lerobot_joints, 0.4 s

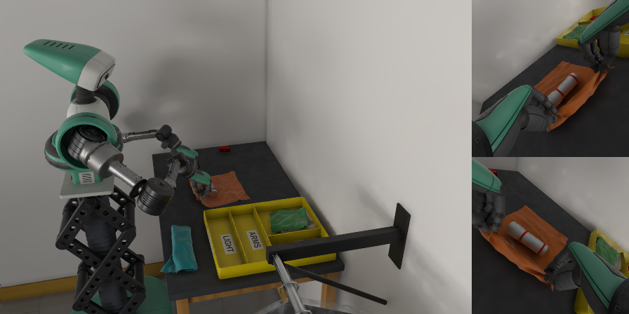R joints 60 41 -88 118 27 -66 77, 403 -20 59, -6 12 -99, 98 21 -3, 0, tips 12 39 125, 18 49 125, 3 50 125, -13 47 122, -28 49 109. L joints -7 36 -17 130 23 -65 26, 387 144 64, 3 -16 -99, -97 22 -7, 0, tips 15 -42 125, 21 -54 126, 3 -49 126, -13 -47 121, -28 -49 109. Torso joints 346. Base. Camera 246 -1619 1069, 17 87 -47, 98 -20 -3
{"right_j1.pos": 59.6, "right_j2.pos": 41.3, "right_j3.pos": -88.2, "right_j4.pos": 118.1, "right_j5.pos": 27.2, "right_j6.pos": -65.9, "right_j7.pos": 76.7, "right_grip.pos": 0, "right_thumb_x.pos": 12.3, "right_thumb_y.pos": 39.0, "right_thumb_z.pos": 124.7, "right_index_x.pos": 18.0, "right_index_y.pos": 49.4, "right_index_z.pos": 125.1, "right_middle_x.pos": 3.5, "right_middle_y.pos": 49.7, "right_middle_z.pos": 124.9, "right_ring_x.pos": -12.7, "right_ring_y.pos": 47.2, "right_ring_z.pos": 121.8, "right_little_x.pos": -28.0, "right_little_y.pos": 49.0, "right_little_z.pos": 109.4, "left_j1.pos": -7.4, "left_j2.pos": 35.9, "left_j3.pos": -16.7, "left_j4.pos": 129.7, "left_j5.pos": 22.9, "left_j6.pos": -64.5, "left_j7.pos": 25.7, "left_grip.pos": 0, "left_thumb_x.pos": 15.4, "left_thumb_y.pos": -41.6, "left_thumb_z.pos": 124.8, "left_index_x.pos": 21.4, "left_index_y.pos": -54.5, "left_index_z.pos": 125.7, "left_middle_x.pos": 3.4, "left_middle_y.pos": -49.4, "left_middle_z.pos": 126.5, "left_ring_x.pos": -12.8, "left_ring_y.pos": -46.6, "left_ring_z.pos": 121.2, "left_little_x.pos": -27.8, "left_little_y.pos": -49.3, "left_little_z.pos": 108.8, "t1.pos": 346.0, "forward.pos": 0.0, "left.pos": 0.0, "turn_left.pos": 0.0}

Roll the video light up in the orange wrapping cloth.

{"right_j1.pos": 61.5, "right_j2.pos": 40.1, "right_j3.pos": -86.0, "right_j4.pos": 113.1, "right_j5.pos": 35.1, "right_j6.pos": -63.4, "right_j7.pos": 72.2, "right_grip.pos": 0, "right_thumb_x.pos": 17.0, "right_thumb_y.pos": 61.2, "right_thumb_z.pos": 116.2, "right_index_x.pos": 19.7, "right_index_y.pos": 36.7, "right_index_z.pos": 120.0, "right_middle_x.pos": 4.2, "right_middle_y.pos": 45.8, "right_middle_z.pos": 123.2, "right_ring_x.pos": -12.7, "right_ring_y.pos": 47.2, "right_ring_z.pos": 121.8, "right_little_x.pos": -27.1, "right_little_y.pos": 49.8, "right_little_z.pos": 109.3, "left_j1.pos": 2.8, "left_j2.pos": 33.9, "left_j3.pos": -18.7, "left_j4.pos": 124.2, "left_j5.pos": 27.9, "left_j6.pos": -73.4, "left_j7.pos": 24.9, "left_grip.pos": 0, "left_thumb_x.pos": 17.5, "left_thumb_y.pos": -63.7, "left_thumb_z.pos": 115.5, "left_index_x.pos": 20.2, "left_index_y.pos": -42.6, "left_index_z.pos": 120.8, "left_middle_x.pos": 4.5, "left_middle_y.pos": -41.6, "left_middle_z.pos": 122.6, "left_ring_x.pos": -12.8, "left_ring_y.pos": -46.5, "left_ring_z.pos": 121.2, "left_little_x.pos": -27.7, "left_little_y.pos": -49.3, "left_little_z.pos": 108.9, "t1.pos": 346.0, "forward.pos": -0.1, "left.pos": 0.1, "turn_left.pos": 0.0}
